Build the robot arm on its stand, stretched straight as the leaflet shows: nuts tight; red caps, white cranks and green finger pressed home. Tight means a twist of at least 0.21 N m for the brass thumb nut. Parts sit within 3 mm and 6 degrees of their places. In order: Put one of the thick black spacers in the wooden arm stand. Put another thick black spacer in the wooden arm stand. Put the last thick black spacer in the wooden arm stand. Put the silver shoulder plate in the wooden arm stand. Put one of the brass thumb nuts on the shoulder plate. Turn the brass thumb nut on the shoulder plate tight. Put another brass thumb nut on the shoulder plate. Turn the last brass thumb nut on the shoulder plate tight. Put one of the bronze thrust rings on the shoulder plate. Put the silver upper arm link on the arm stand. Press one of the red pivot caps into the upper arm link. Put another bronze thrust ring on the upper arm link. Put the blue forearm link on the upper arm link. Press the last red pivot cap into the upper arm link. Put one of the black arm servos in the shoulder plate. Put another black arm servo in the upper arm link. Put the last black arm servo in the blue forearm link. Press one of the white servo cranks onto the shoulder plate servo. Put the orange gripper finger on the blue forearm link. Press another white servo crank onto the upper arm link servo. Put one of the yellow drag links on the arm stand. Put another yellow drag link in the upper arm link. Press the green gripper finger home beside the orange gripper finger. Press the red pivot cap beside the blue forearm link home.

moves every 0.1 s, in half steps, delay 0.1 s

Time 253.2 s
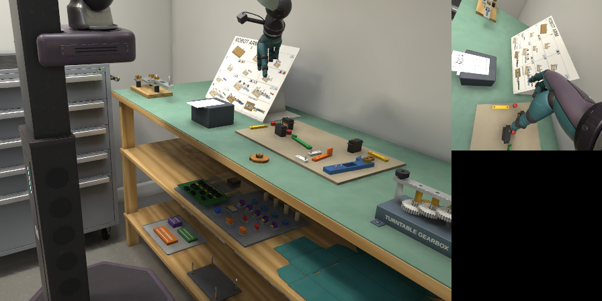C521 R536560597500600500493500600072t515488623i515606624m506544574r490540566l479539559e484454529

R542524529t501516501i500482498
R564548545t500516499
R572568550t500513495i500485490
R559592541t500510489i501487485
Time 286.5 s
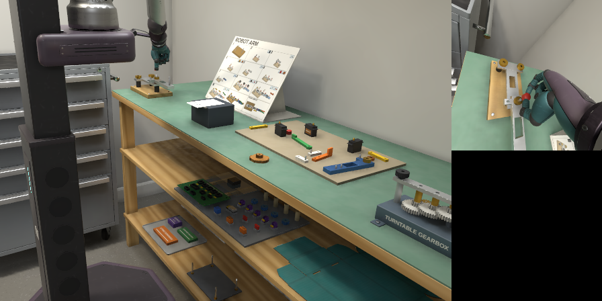C521 R431585709500600503493497600005t517533606i519560608m507545563r490543556l478542551e441463625

hold
hold
R500498496
R500498496
R499504494504500500500
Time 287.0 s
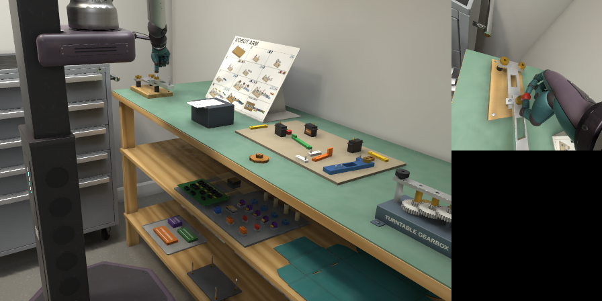C521 R431586709500600503493497600005t517533606i519560608m507545563r490543556l478542551e442466626

R499508494506500499500
R499510494
R500508496
R498508498502500500500
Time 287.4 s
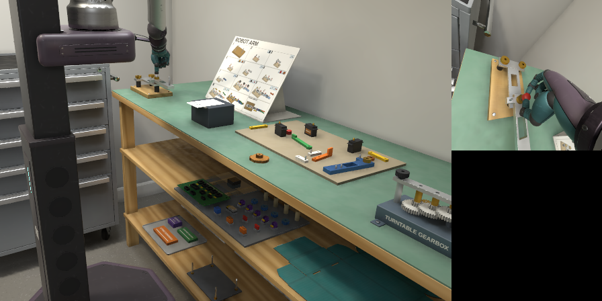C521 R431588709501600506493494600005t517533606i519560608m507545563r490543556l478542551e444467626

R498508498
R500508498
R500506496
R500504498t501506497
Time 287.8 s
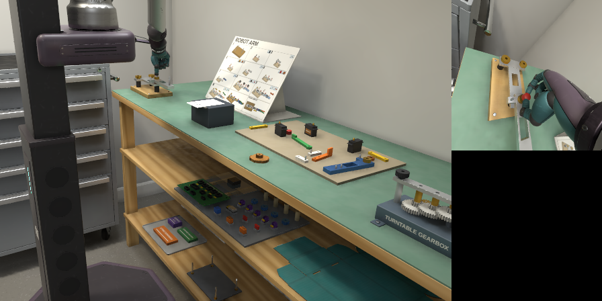C521 R431589709501600506493494600005t517532606i519560608m507545563r490543556l478542551e445468626

hold
hold
hold
hold
R500498496
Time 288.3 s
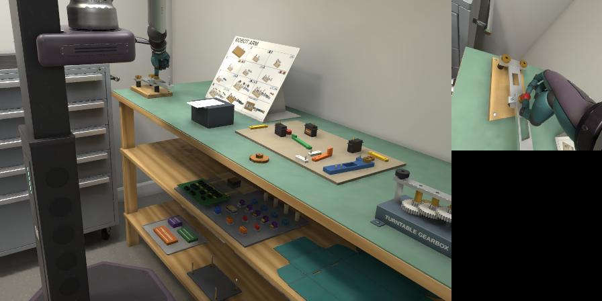C521 R431590709501600506493494600005t517532606i519560608m507545563r490543556l478542551e445469626

hold
R502498496
hold
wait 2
R500500496500502498500
